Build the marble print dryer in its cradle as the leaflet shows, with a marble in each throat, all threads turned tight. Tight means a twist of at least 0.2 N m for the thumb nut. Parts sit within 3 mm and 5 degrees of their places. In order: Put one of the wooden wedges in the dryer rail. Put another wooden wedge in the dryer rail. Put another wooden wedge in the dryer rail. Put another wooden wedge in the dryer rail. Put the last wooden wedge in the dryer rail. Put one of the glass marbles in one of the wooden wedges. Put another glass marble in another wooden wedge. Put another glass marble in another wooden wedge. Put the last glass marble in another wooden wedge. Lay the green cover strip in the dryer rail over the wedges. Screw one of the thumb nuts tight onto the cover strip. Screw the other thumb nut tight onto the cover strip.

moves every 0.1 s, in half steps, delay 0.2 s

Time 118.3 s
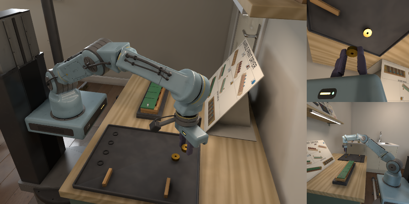C531 R522621386500600500444500583026e456564433

R460498587500424500500
R456498594500416500500
R452498599500412500500
R449500603500408500500
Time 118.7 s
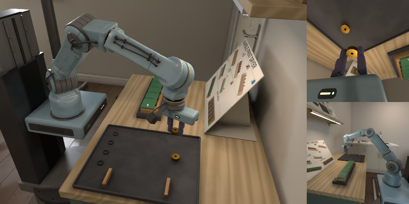C531 R514620405500600499408500540026e443548440

R452500607500408500500
R451500605501408502500
R451500605501408502500
R452502599503412501500
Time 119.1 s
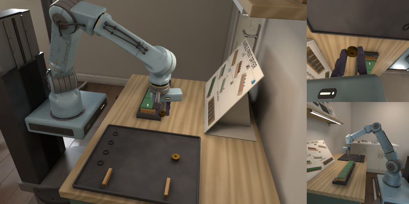C531 R503620428500600499404500471026e431536449

R456506592501418502500e461474525
R466508574500434500500
R477510553502454499500
R488510526503476501500
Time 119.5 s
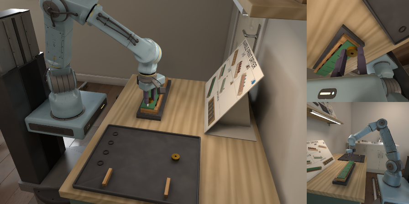C531 R494621448500600499439499421026e423530455

R495510510
hold
R500504500
R502502499
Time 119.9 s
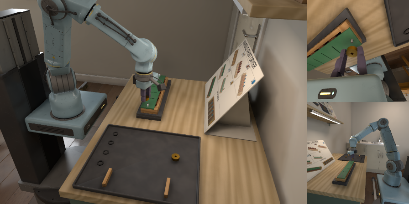C531 R492623452500600500448500415026e422530455

hold
hold
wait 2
R503502498
R508506495
